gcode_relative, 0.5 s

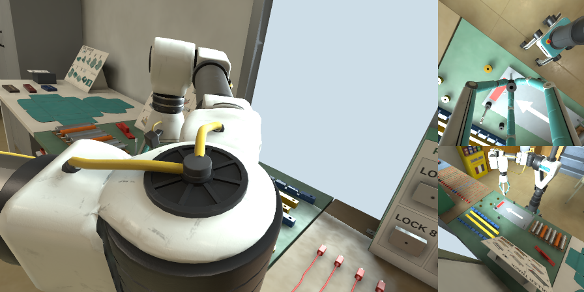R 461 -170 115, 0 0 -100, -26 97 0, 18, tips 0 -13 199, 13 8 199, -15 9 199. Base. Camera 232 -589 453, 62 69 -38, 78 -61 16

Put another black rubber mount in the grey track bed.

G91 G1 X-0.1 Y0.3 Z-10.3 A0.0 B0.0 C0.0 S3.0
